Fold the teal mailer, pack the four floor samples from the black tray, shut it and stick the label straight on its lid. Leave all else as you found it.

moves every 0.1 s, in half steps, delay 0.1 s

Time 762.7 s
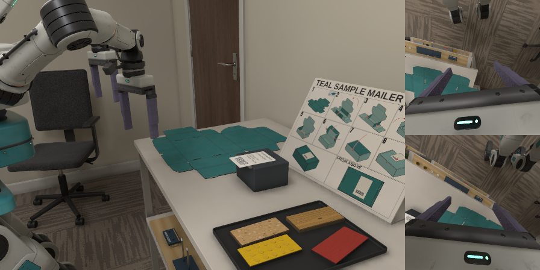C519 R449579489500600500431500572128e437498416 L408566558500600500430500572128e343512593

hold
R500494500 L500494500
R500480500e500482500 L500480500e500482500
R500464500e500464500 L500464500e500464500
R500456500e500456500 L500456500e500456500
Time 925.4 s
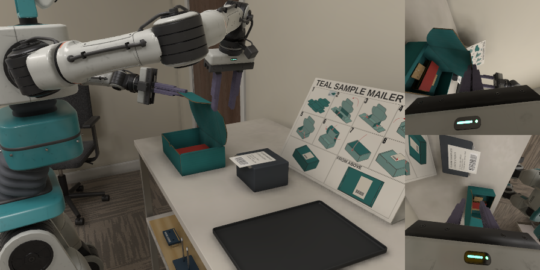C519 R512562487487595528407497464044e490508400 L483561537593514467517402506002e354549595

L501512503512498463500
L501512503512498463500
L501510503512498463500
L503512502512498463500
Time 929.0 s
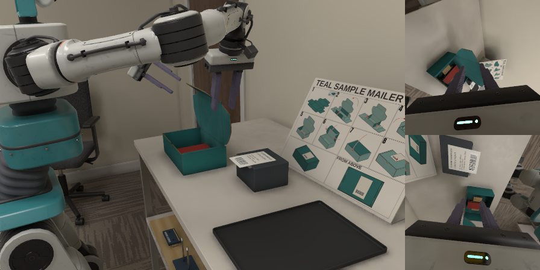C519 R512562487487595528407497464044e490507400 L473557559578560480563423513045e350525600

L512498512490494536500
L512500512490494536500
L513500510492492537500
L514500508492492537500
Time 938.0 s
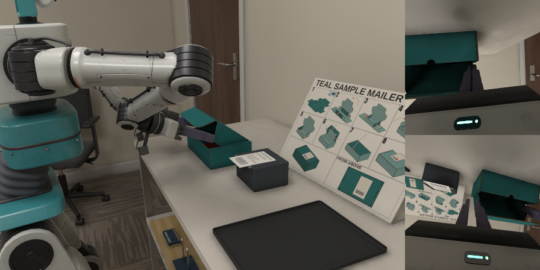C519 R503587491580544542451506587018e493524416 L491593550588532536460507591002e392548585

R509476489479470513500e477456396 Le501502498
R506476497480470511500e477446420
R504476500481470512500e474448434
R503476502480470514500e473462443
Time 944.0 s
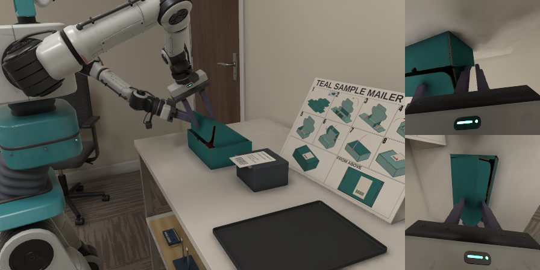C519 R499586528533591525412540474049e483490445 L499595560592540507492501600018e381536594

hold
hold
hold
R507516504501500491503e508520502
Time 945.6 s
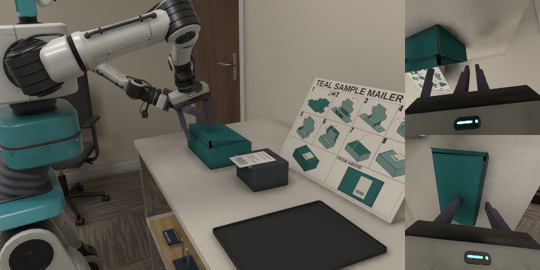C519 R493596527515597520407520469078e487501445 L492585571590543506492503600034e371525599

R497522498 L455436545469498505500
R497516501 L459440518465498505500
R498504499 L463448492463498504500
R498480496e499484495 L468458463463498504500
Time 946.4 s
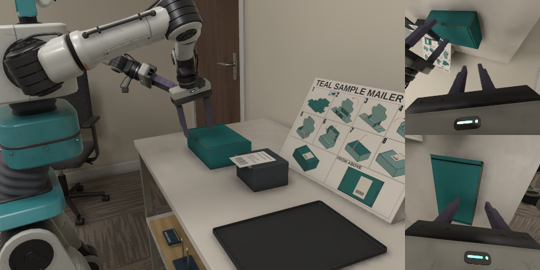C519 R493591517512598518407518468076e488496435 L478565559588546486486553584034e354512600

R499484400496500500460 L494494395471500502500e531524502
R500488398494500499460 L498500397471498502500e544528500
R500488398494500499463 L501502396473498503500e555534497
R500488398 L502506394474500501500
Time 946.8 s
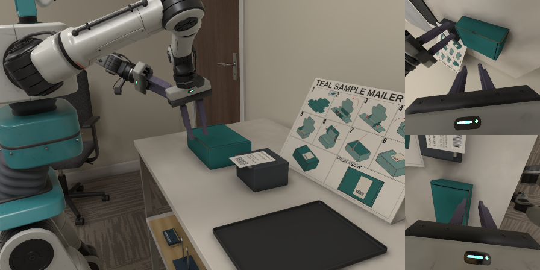C519 R492587495513598516407518467014e488492416 L477565536587544478483569570034e364519600

R498488397496500500500 L504508394474500501500
R500486398494500499500e487518400 L508510396474498501500e575552479
R499486400494500499500e482526399 L509514397476498502500e579556472
R500488401494500499500e474538397 L514516397477498500500e577562464
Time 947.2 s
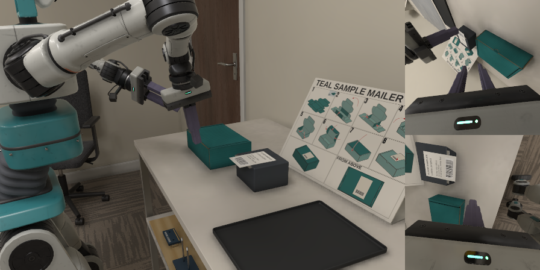C519 R492584473514598513407518467000e485495393 L479567513587540471481581556034e380530596

R499490402494500499500 L516520398474498501500e571572454
R500492417 L519524400472498500500e562580446
R501492436496500500500 L523526405471498502500e551582440
R501496463 L530532409468498502500e538586434
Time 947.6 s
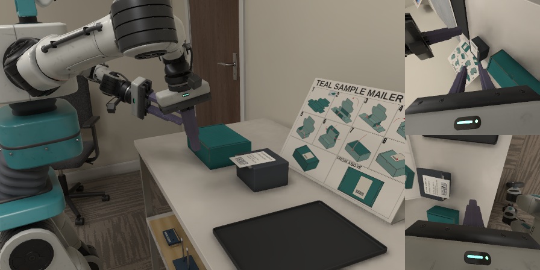C519 R492582457515598511408518466000e479501377 L482571494587535465480589540034e391542587

L536538415467498501500e514606425
L544546437465498500500e483616425
L551550465463498499500e460608430
L559554495465498500500e449592437
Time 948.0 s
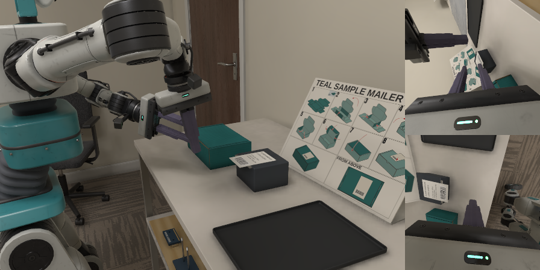C519 R492582454515598510408517466000e476502373 L491580478587527459478596515034e395564571

L563556516467498501500e458568445
R500500500 L561550515475500499500e482540455
L555538502487500499500e507520460
L544526491494500499500
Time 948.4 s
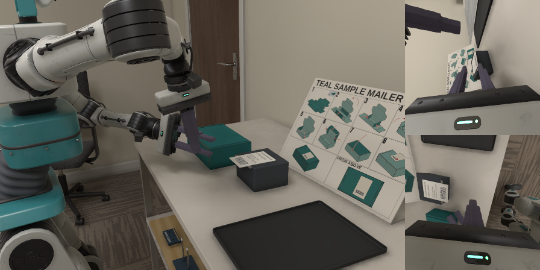C519 R492582454515598510408517466000e476502373 L506591478587518455477597493034e389580557

L535520488
L520510493500500500500
hold
hold
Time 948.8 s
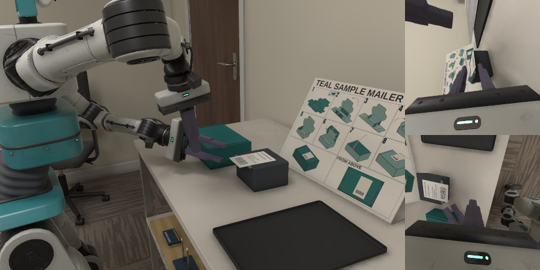C519 R492582454515598510408517466000e476502373 L511594476587517454477597492034e392580552

hold
L511504493
L522506485
L527504481
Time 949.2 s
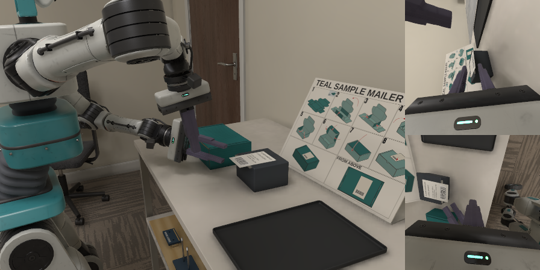C519 R492582454515598510408517466000e476502373 L512595475587517454477597492034e393580552

L526504483
L523504484
L520504486
L512504491
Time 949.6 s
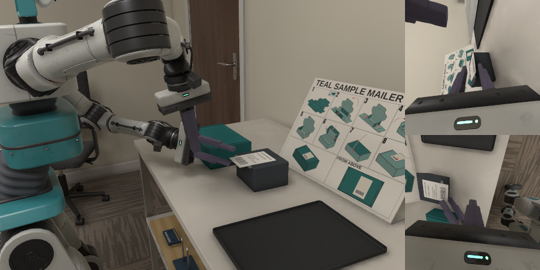C519 R492582454515598510408517466000e476502373 L518595472587517454477597492034e397580546

hold
hold
L499500502500500500466
L500500500
hold
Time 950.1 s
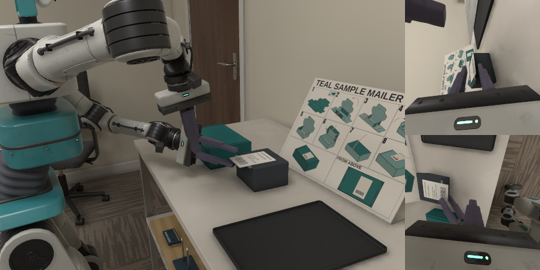C519 R492582454515598510408517466000e476502373 L519596471587517454477597492034e398580544

hold
hold
hold
hold
hold
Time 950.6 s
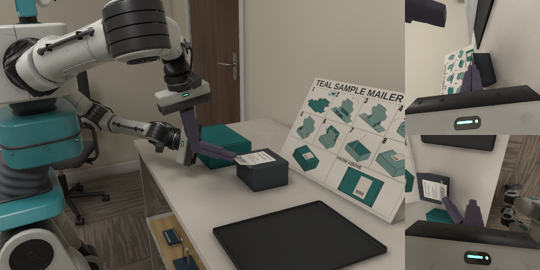C519 R492582454515598510408517466000e476502373 L519596471587517454477597492000e398580544

L493484505
L486464508
L474450513
R501500505 L471442518
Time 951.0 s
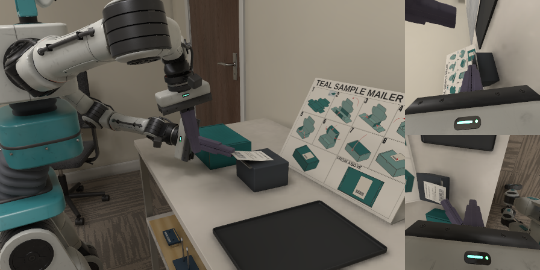C519 R492582454515598510408517466000e476502373 L516589472587517455477597492000e398578550

R511502525 L466436534
R520504549 L463436552
R530504571498500499500 L467452576500498500500
R536506586 L475474594
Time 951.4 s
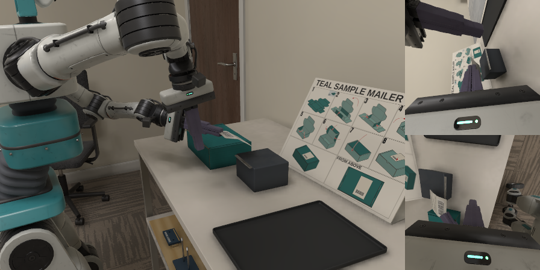C519 R495582461515598510407517466000e480500379 L509577481588517455477597492000e396574560

R538508589498500499500 L480490602
R537506591 L479498603
R537506591e521492595 L478508601500498500500
R538506589 L479516599
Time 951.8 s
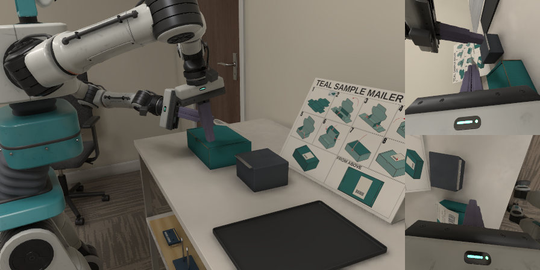C519 R503584481515599508408517466000e488497401 L504576503588517456477597492000e386567576

R538506589499500497500 L480522593
R538506589 L483528585
R540506590 L486534559
R538508589500502500500 L491538532
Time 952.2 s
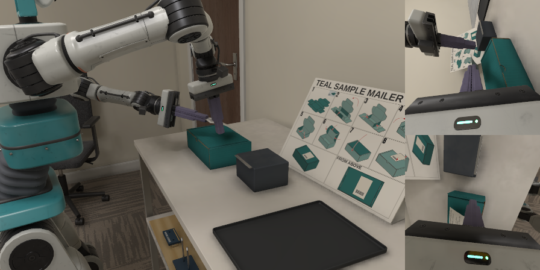C519 R511585501516599507408517466000e490498422 L500581523588517457477597492000e375560586

R539508588e487522597 L492542509500498500500
R538506585499500497500 L495544501
R532504572 L495542497
R525504556 L497536498
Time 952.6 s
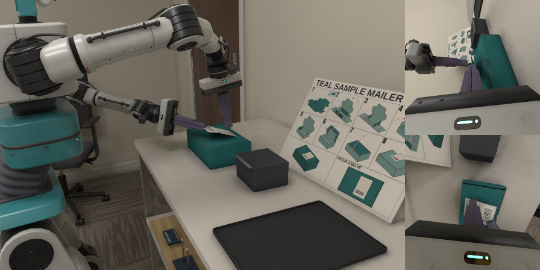C519 R519587520515599506407516466000e488504443 L498590525589517457477597492000e371564584

R517502531 L498520499
L498508499
hold
hold
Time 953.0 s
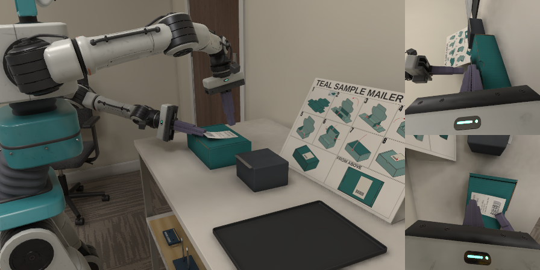C519 R522587525516599506407517466000e485508452 L498594525589517457477597492000e370566582

hold
hold
L498498499
hold
hold
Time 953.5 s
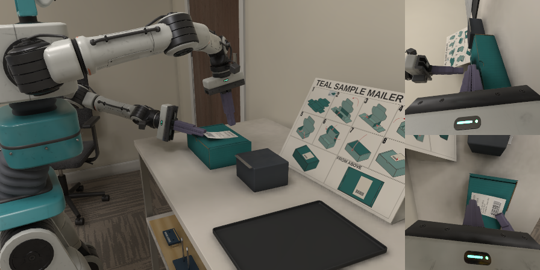C519 R522587525516598506407517466000e485508452 L498594525589517457477597492000e370566582

hold
R498516508
R495532516
R494536518
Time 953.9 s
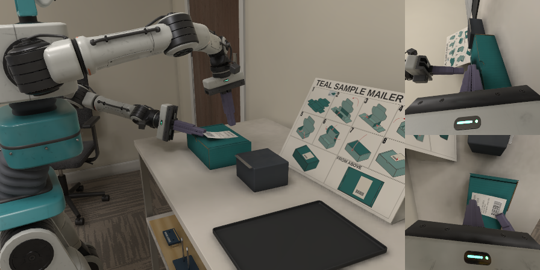C519 R522588526516598506407517466000e485508452 L498594524589517457477597492000e370566582

R496530514
R496524507
R499520502
R500518500
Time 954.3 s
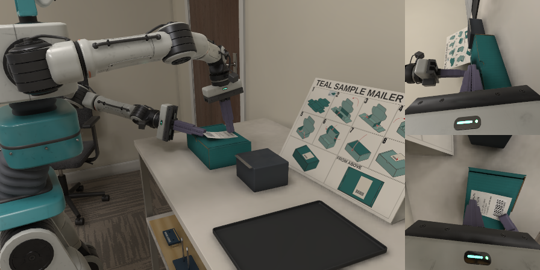C519 R521596529516598506407517466000e484514456 L498594525589517457477597492000e370566582

R500516500
hold
R500512500
hold
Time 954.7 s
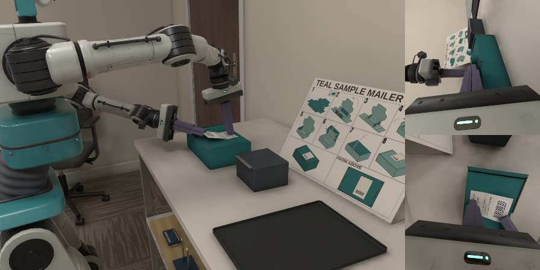C519 R521597529517598506408518466000e484514456 L498594525589517457477597492000e370566582

hold
L500498500500500500510
L500496500
hold
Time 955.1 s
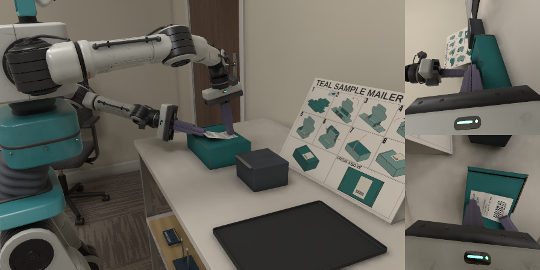C519 R521597529516598506408518466000e484514456 L498593525589517457477597492000e370566582

L497498501
L488498505
L476496509
L470494515
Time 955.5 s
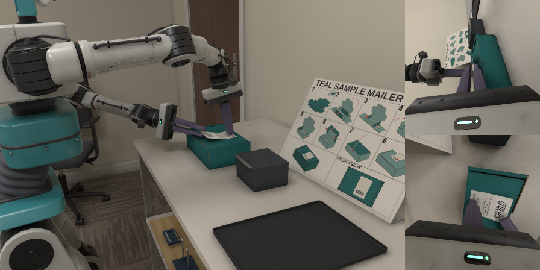C519 R520597529516598506407517466000e484514456 L495593525589517457477597492010e368566583

L476492521
L484480532
R503508499 L486468547500502500540
R503494499 L485468570500502500540
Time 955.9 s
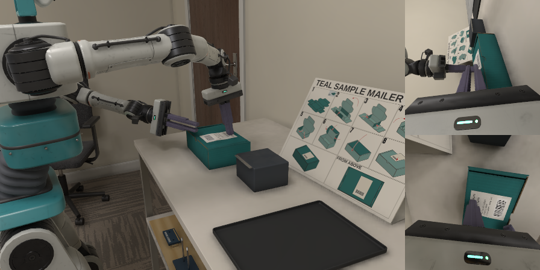C519 R520597529516598506407517466000e484514456 L491589531589517457477597492010e364563586

R497482498e500480496 L483472588500500500540
R468480488e509464477 L483482597500500500537e476442530
R439490478e514464464 L484490599e478450522
R453506482 L485496598e484458516
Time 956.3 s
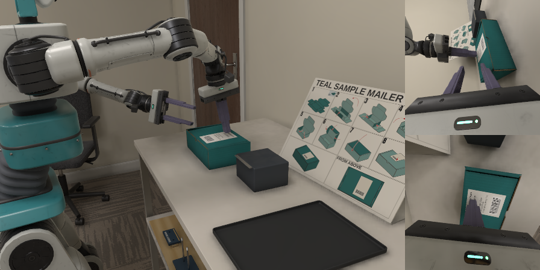C519 R514594526517598506408518466000e485508452 L487584553589517457477597492050e358546595

R483516493 L488496592
R498520499 L490498577
R500520500 L492498558
R500514500 L496498530
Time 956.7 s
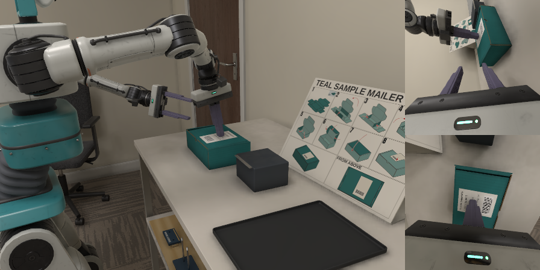C519 R512597525517598506408518466000e486509451 L484583570588517457477597492060e356541597

R500510500 L499500509
hold
R500508500
R500494500
R494482499
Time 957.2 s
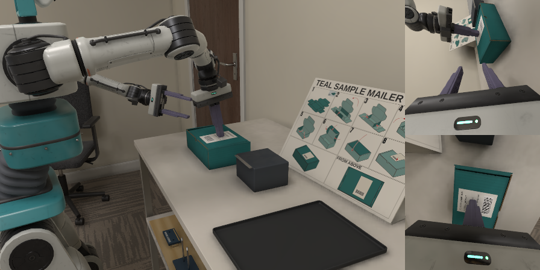C519 R512597525516598506407517466000e486509451 L484583571589517457477597492060e356540598

R466480487
R440490476
R455504483e503482483 L500500500
R482516494e499496502
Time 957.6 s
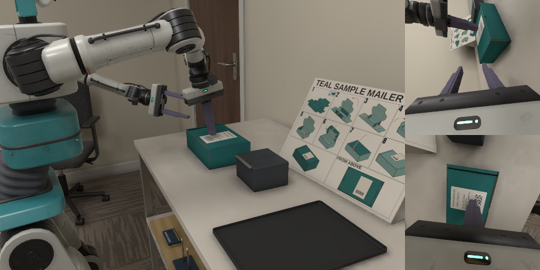C519 R503595522517598506408518466000e487505447 L484583571589517457477597492060e356540598

R497522501
R500520500
R501512498
hold
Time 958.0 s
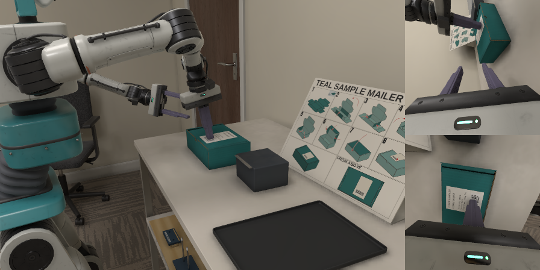C519 R502598522517598506408518466000e487506447 L484583571589517457477597492060e356540597

hold
R501506498500500500540
R501486498500500500540
R500464496500500500540
R502440480500500500540
R503432460500500500540
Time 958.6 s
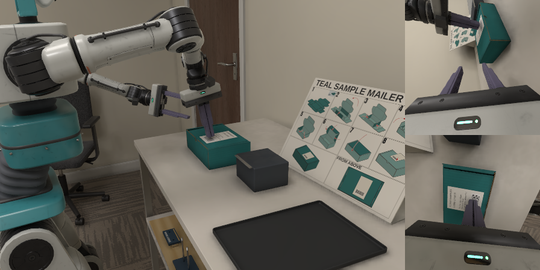C519 R502594522517598506407518466012e487504446 L484583571589517457477597492060e356540597

R506444434500500500526e508458435
R506460418e508464419
R508468412e507474413
R509470410e502480413
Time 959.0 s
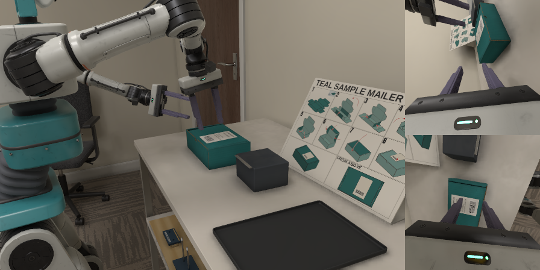C519 R503582509517598507408518466060e488496432 L484583571589517457477597492060e356541598

R508470412497500501500e498484413
R506472418e494488420
R505476431e492492435
R504484449e492496451
